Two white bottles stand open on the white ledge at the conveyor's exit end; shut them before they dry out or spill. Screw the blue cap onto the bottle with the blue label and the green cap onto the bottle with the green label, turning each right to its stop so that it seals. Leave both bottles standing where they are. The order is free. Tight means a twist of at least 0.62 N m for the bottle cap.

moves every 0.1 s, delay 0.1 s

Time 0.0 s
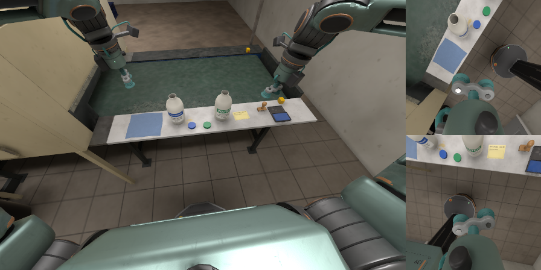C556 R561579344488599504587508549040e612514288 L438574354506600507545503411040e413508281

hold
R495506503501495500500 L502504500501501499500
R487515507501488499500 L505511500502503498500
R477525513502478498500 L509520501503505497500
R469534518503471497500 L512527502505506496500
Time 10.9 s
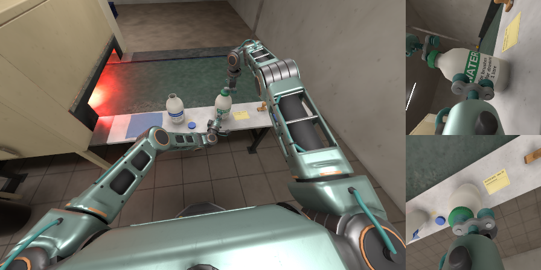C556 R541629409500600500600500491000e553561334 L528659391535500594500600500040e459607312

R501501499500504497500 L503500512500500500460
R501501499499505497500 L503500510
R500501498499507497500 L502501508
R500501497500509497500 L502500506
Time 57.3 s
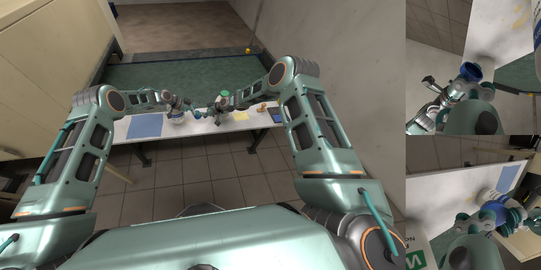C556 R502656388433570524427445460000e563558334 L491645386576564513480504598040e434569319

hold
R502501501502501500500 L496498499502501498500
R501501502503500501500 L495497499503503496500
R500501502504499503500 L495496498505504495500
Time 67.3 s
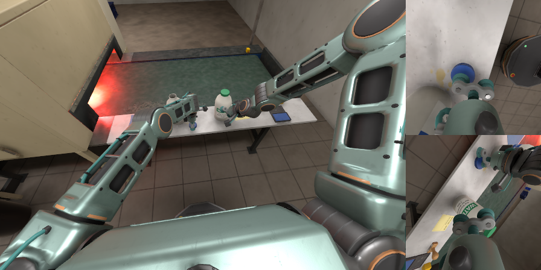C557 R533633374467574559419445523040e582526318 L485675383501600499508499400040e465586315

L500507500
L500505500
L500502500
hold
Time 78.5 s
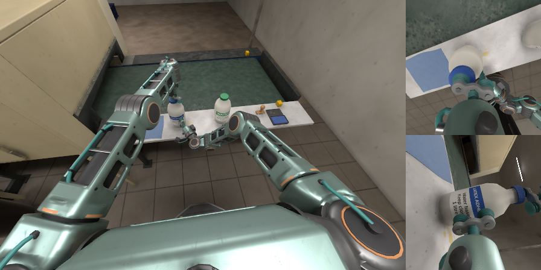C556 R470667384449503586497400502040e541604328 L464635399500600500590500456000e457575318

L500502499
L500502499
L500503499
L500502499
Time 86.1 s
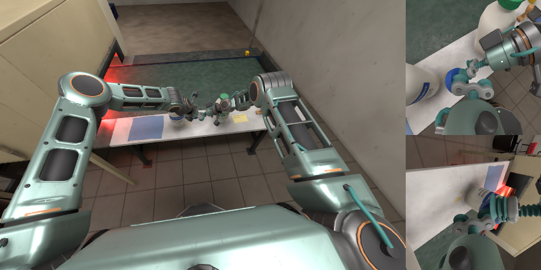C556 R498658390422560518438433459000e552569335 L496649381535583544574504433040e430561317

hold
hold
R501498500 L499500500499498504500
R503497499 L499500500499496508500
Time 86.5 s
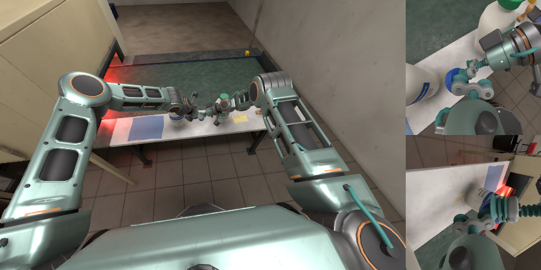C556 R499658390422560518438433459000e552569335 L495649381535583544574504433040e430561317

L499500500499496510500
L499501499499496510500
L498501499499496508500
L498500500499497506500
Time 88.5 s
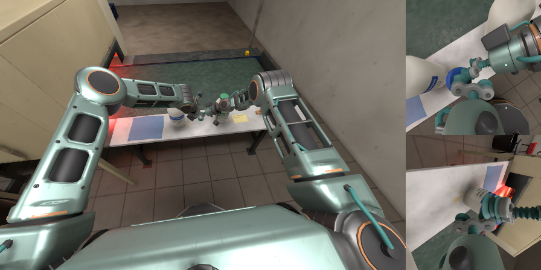C556 R498656389422560518438433459000e552568334 L495649381516588544578516439040e441558317

R502501501
R504500500
R506498499
R507496499
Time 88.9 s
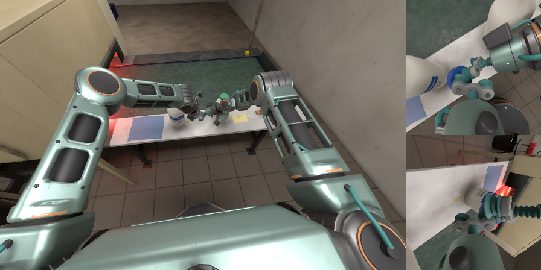C557 R499657390422560518438433459040e552568334 L495650381516588544578516439040e441558317

R507494498
R504495499
hold
hold
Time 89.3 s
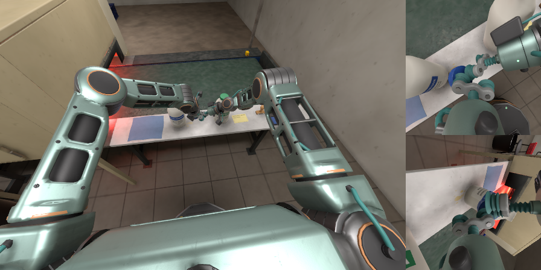C556 R501655389422560518438433459040e553566335 L495649382516588544578516439040e441558318

L500500500
hold
hold
R511496497
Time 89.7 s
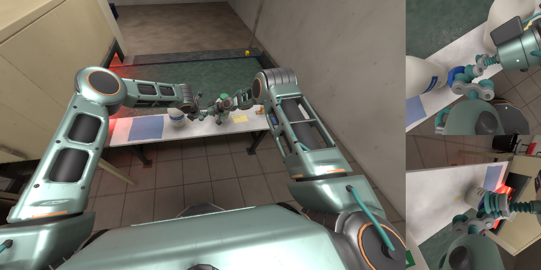C556 R501655389422560518438433459040e553566334 L495649381516588544578516439040e441558317

R521493495
R528490495 L500501499501503503500
R528491495 L500501498501506507500
R525492495 L499502498502510511500
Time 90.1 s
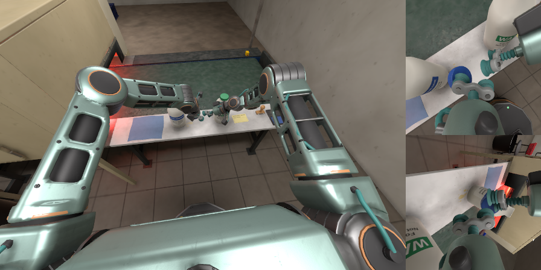C556 R510652387422560518438433459040e557562334 L495650381515588544575519437040e441558317

R519494496 L498502498503513513500
R511496498 L497503497503514514500
L496503497503514515500
L496503497503514515500
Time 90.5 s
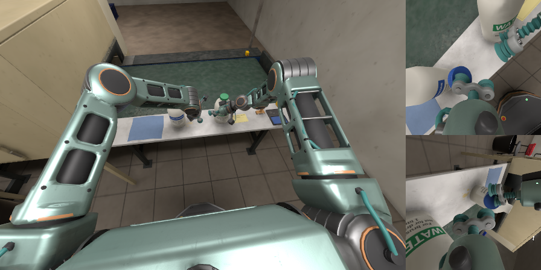C556 R516650386422560518438433459040e562559334 L494651380506589545558534426040e447556317

L497502498503514515500
L496502498503514515500
L496502498503514515500e515499497
L496502498503514515500e508504499
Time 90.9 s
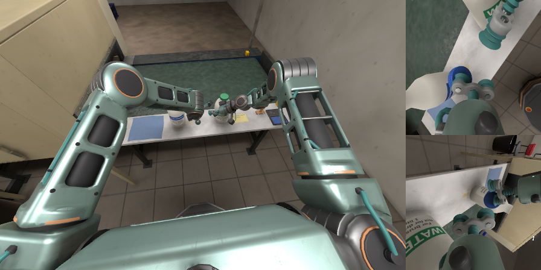C556 R516650386422560518438433459040e562559334 L492652380496587549532547418040e455554315

L495501499503514515500e502508501
L495501499503514515500e499509503
L495501499503514515500e499509503
L495501500503514515500e501507502
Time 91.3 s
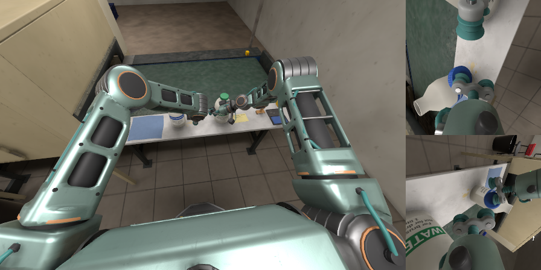C557 R516650386422560518438433459040e562559334 L490652379488583554504555416040e457556315

L495501500503514515500e502507501
L495499501503514515500e502505500
L495500501503514515500e504503499
L495499501503514514500e503503500
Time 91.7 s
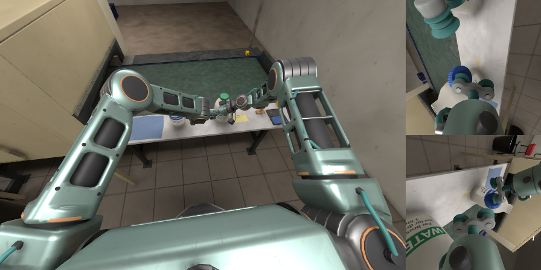C557 R516649386422560518438433459040e562559334 L488652379482578560474555421040e457558316

L495498501503513514500e501503501
L496499501503511512500e498505502
L497499501502508509500e496505502
L498500500501504505500
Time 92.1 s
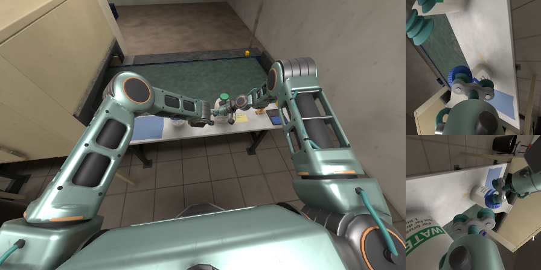C556 R516650386422560518438433459040e562559334 L486652380479572567450551430040e457560316

hold
L500500500
hold
hold
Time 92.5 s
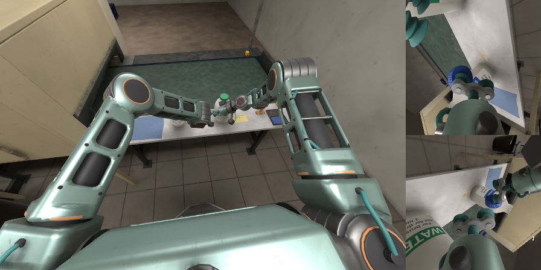C556 R516650386422560518438433459040e562559334 L486652380479571567448550431040e457561317

L501500499499497496500
L502500499499494493500
L503501499498490490500
L505501498497487487500
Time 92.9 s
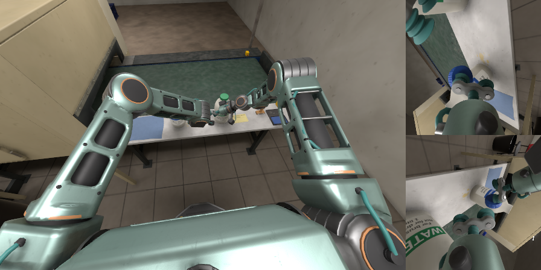C556 R516650386422560518438433459040e562559334 L486652380479573565455552428040e456561317

L505500499497486485500
L505500499497486485500
L505500499497486485500
L505500499497486485500
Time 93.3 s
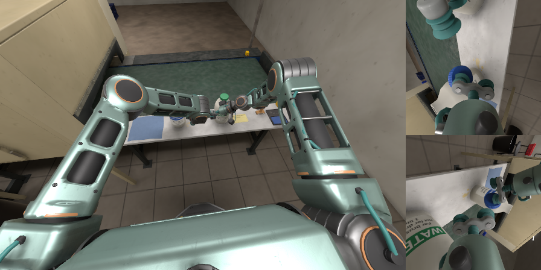C556 R516650386422560518438433459040e562559334 L489653379483579558483556419040e453563318

L505499500497486485500
L504498501498486485500
L504498501498486485500
L504499500497486485500
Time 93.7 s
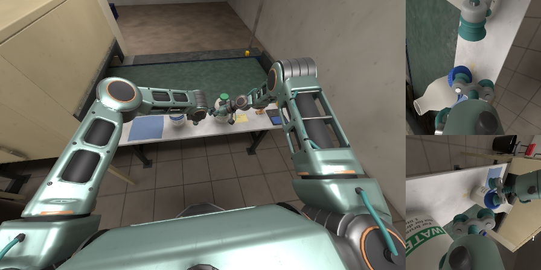C556 R516650386422560518438433459040e562559334 L491652379490584553512554416040e448565318

L505498501497486485500
L504498501497486485500
R496502501500500499500 L504498501497486485500
R491504502 L504497502497486485500
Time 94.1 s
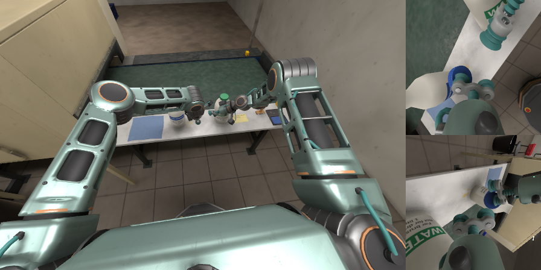C556 R516650386422560518438433459040e562559334 L493652379499588548540544420040e443568319

R486506504500501498500 L503496503497486485500
R484507505 L502497503497486485500
R484507505500501498500 L502498502497486485500
R485507504500501498500 L502497502498487486500
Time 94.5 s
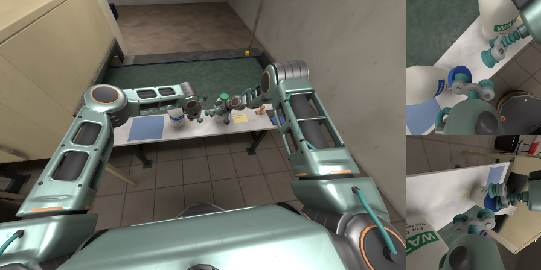C556 R511653388424562519436434460040e559561334 L494651381509589545564529429040e437571319

R486505504 L503497502498489488500
R488504503500501499500 L501498502498492491500
R489504501 L501499501499496495500
R490504500 L500499500
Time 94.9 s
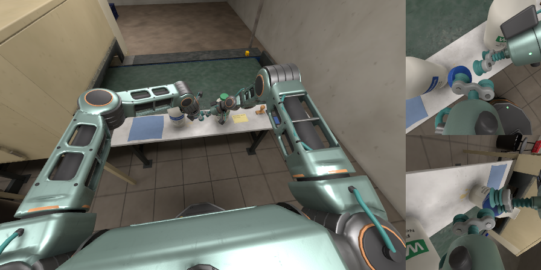C556 R505655390425564520434436461040e555563334 L495650381516588544577516439040e432574319

R492502499
R494500499
R495499499
R497499499
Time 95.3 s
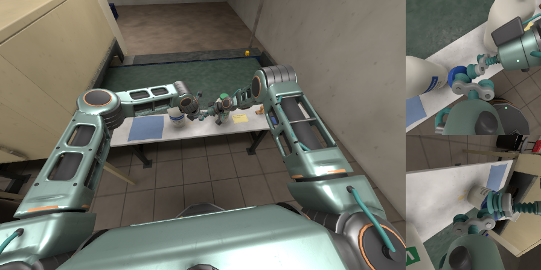C556 R502656389426564520434436461040e552564334 L495650381517588544578516439040e432574319

hold
hold
hold
R498502501501500499500
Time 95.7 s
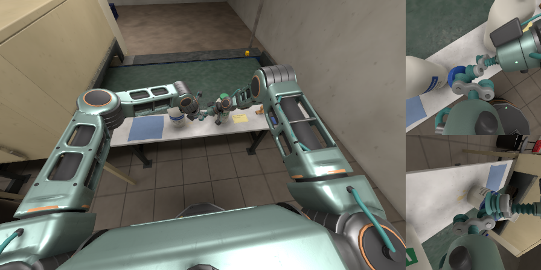C556 R501655389426564520434436461040e552564334 L495650381517588544578516439040e432574319

R496503501501501499500
R496502501
R496501500
R496499499
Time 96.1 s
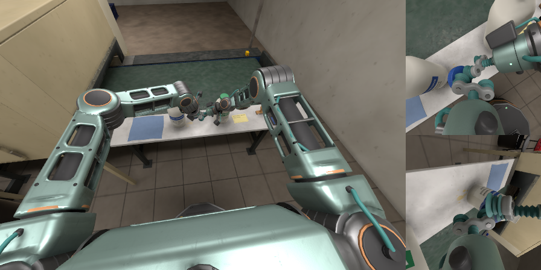C556 R500656390426564521433437461040e551564334 L495650381517588544578516439040e432574319

R497498498
R497497498
R498498498
hold
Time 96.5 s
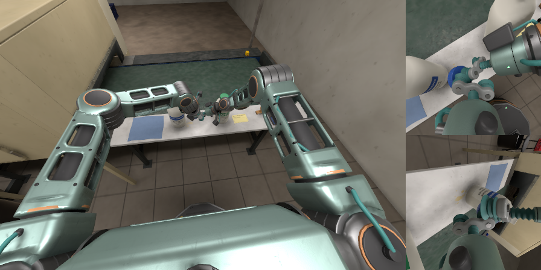C556 R498656389426564521433437461040e550564334 L495650381517588544578516439040e432574319

R500499500
hold
L500500500
hold
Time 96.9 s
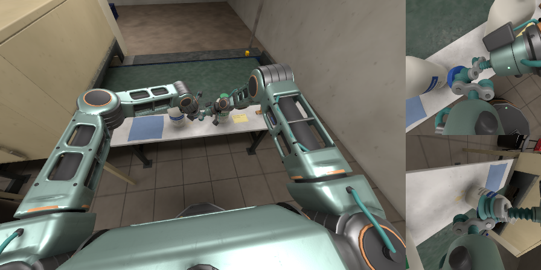C557 R498655389426564521433437461040e549563334 L495650381517588544578516439040e432574319

hold
R499501500500500500460
R498502500
R498502500
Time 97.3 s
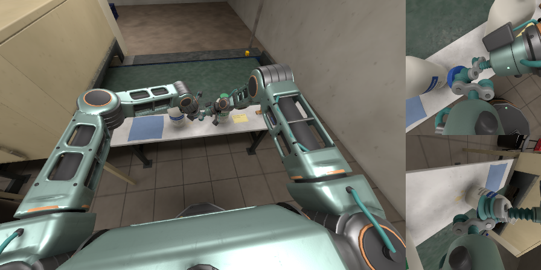C556 R498656389426564521433437461040e549563334 L495650381516588544578516439040e432574319

R498501500
R498501500
hold
hold
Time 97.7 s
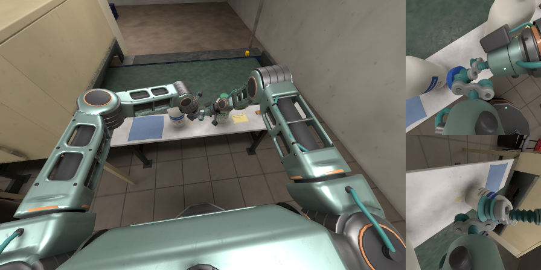C556 R497656389426564521434436461000e549564334 L495650381517588544578516439040e432574319

hold
hold
hold
hold
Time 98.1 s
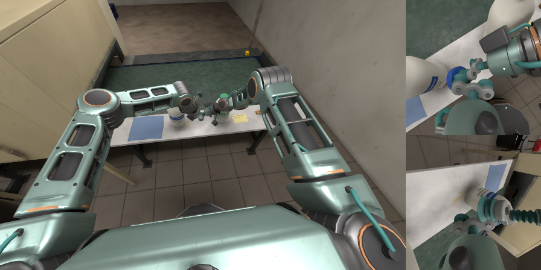C556 R497656389425563520434436460000e549565334 L495649381517588544578516439040e431574319

hold
R500500501 L499500500502499500500
L498499500504499501500
L498498499505499500500
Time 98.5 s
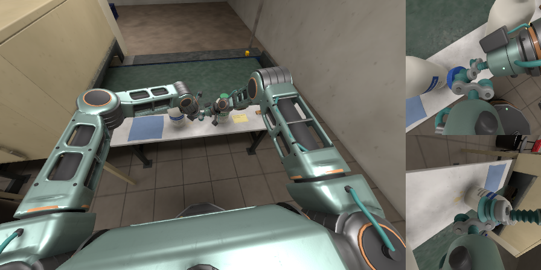C556 R497656389425563520435435460000e550565334 L495649381516587546578517440040e431574319

L498497499505499499500
R500500500 L497497499504500497500
L497497499504501495500
L497497499504502493500
